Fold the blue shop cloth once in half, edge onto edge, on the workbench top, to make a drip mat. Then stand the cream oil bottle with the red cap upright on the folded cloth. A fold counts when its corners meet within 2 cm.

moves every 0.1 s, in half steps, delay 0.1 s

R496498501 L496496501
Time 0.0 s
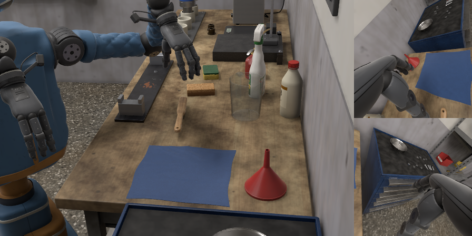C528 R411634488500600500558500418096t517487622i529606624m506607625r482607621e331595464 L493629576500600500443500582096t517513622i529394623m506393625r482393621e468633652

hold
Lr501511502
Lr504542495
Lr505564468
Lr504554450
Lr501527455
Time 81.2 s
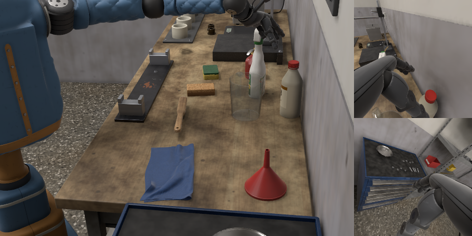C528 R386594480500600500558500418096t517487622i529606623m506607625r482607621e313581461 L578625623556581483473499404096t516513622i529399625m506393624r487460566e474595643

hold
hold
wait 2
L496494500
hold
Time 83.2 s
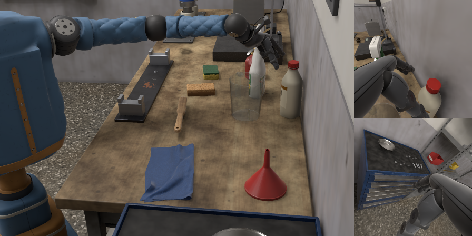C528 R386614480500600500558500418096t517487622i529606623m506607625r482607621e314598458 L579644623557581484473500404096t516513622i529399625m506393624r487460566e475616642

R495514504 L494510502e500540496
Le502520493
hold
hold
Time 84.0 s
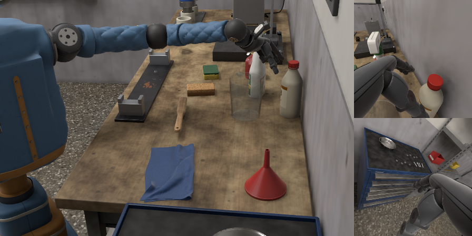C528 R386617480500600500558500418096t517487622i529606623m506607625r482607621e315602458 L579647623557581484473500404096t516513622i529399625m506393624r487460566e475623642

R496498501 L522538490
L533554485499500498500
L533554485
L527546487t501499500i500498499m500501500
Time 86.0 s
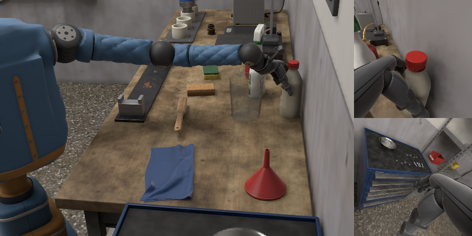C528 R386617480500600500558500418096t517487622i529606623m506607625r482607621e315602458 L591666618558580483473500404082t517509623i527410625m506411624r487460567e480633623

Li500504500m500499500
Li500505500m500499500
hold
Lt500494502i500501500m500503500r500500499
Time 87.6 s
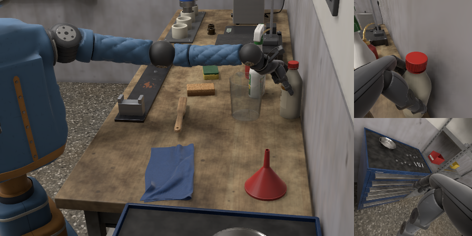C528 R386617480500600500558500418096t517487622i529606623m506607625r482607621e315602458 L591666618558580483473500404063t516497625i527419625m506418625r487459558e480633622

hold
L496496506
hold
hold
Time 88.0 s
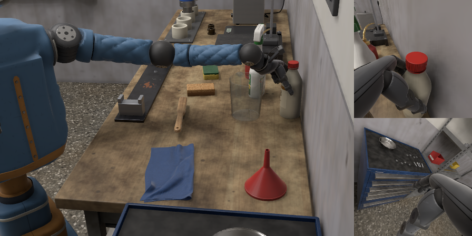C528 R386617480500600500558500418096t517487622i529606623m506607625r482607621e315602458 L591666619558580484473500404063t516497625i527419625m506418625r487458557e480633623

hold
L489480500
L486462497
L480444488
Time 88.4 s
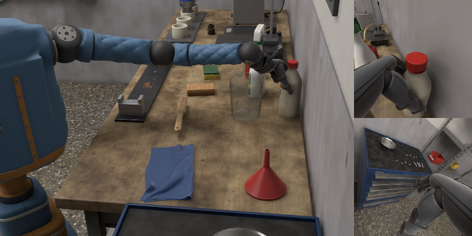C528 R386617480500600500558500418096t517487622i529606623m506607625r482607621e315602458 L590664619558580484473500404063t516497625i527419625m506418625r487458557e479633624

L474438476499502498500
L468454455500512500500
L465474436500520500500
L460486419500524500500t503479501r500499499
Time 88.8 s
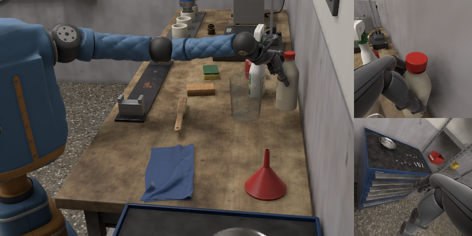C528 R386617480500600500558500418096t517487622i529606623m506607625r482607621e314602457 L585655611557580480468500405063t515497625i527419625m506418625r487458557e479631628

L454488413500524500500e497504510
L445490412500522500500e497502510
L438492417500520500500
L433492425498522501500
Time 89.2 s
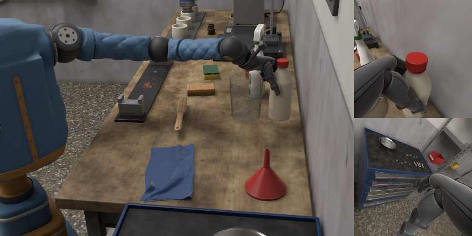C528 R386617480500600500558500418096t517487622i529606623m506607625r482607621e315602457 L575654591553580472452501412063t516497625i527418625m506418625r486457556e477632632

L429492433498526501500
L422492442497530499500
L415494447500532500500
L408494452500532500500e490462540
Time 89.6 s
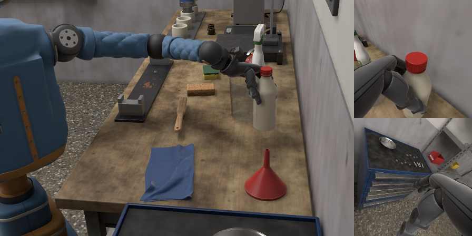C528 R386617480500600500558500418096t517487622i529606623m506607625r482607621e315602458 L559654576546580461435500424063t516497625i527418625m506418625r486457556e476631638

L407494452498530501500e491458533
L405494453498528501500e492464524
L405494453500526500500e496472512
L407496454500526500500e497478510
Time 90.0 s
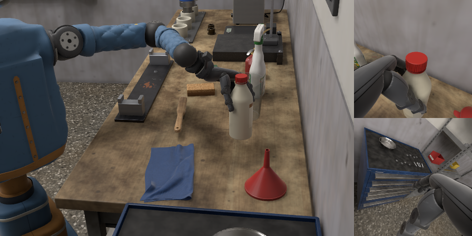C528 R386617480500600500558500418096t517487622i529606623m506607625r482607621e315602458 L538654565537580452420500440063t516497625i527418625m506418625r486457556e473622646

L407496454498528501500e497492508
L407494452498528501500e500506500
L407494452500528500500e504518488
L407494452500528500500
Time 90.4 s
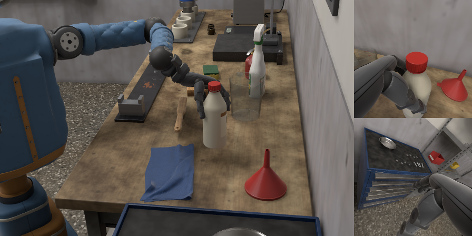C528 R386617480500600500558500418096t517487622i529606623m506607625r482607621e315602458 L518654554526580445410500457063t516497625i527418625m506418625r486457556e473619647

L407494452500528500500
L407496452501528502500
L412498455500526500500t503479500
L426502464498522501500
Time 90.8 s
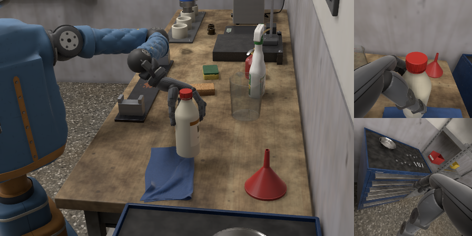C528 R386617480500600500558500418096t517487622i529606623m506607625r482607621e315602458 L498654543514580442403500477063t516497625i527418625m506418625r486457556e474627643

L444506472498518501500
L464522484500510500500
L477536492500504500500
L488534496
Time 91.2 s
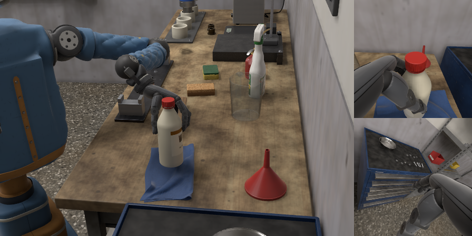C528 R386617480500600500558500418096t517487622i529606623m506607625r482607621e315602458 L487659538508580440401500487063t517497625i527418625m506418625r486457556e474635638

L496522500
L498514501
L497512503
L497506503
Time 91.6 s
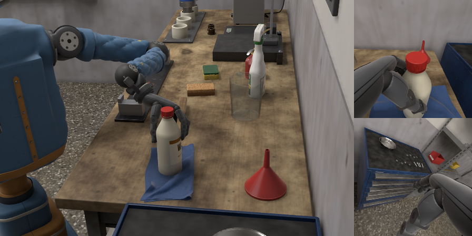C528 R386617480500600500558500418096t517487622i529606623m506607625r482607621e315602458 L487665537508580440401500487063t517497625i527418625m506418625r486457556e473638639

hold
hold
L498498501t501490501i500505500m500505499
Lt499500500i500501500m500501500
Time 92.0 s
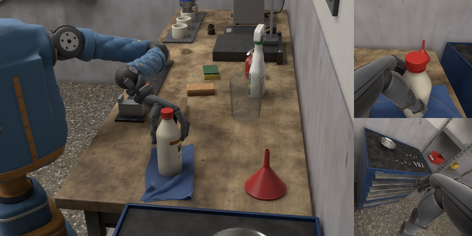C528 R386617480500600500558500418096t517487622i529606623m506607625r482607621e315602458 L487665537508579440401500487063t517497625i527418625m506418625r486457556e473638639

Lt500501500i500499500m500499500
Lt500501500i500498500m500498500
Lt500501500i500498500m500498500
Lt500501500i500497500m500497500
